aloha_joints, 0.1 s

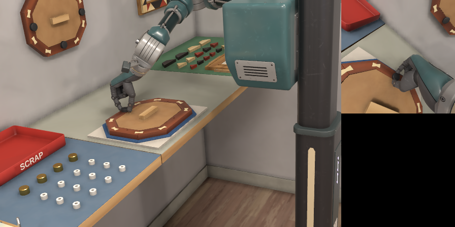R joints 98 20 -113 114 48 -75 105, 503 49 44, 3 0 -100, 100 1 3, 11, tips 15 28 124, 15 63 125, 6 45 63, -10 42 56, -22 41 51. Torso joints 674. Base. Camera -379 1159 577, 50 -78 -38, -86 -50 -9
[1.711, 0.351, -1.968, 1.992, 0.842, -1.306, 1.837, 0.11, 0.015, 0.028, 0.124, 0.015, 0.063, 0.125, 0.006, 0.045, 0.063, -0.010, 0.042, 0.056, -0.022, 0.041, 0.051, 0.674, 0.000, 0.000, 0.000]

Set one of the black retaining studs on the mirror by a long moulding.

[1.712, 0.351, -1.967, 1.991, 0.842, -1.306, 1.837, 0.00, 0.016, 0.037, 0.122, 0.017, 0.054, 0.123, 0.006, 0.045, 0.063, -0.010, 0.042, 0.056, -0.021, 0.041, 0.051, 0.674, 0.000, 0.000, 0.000]
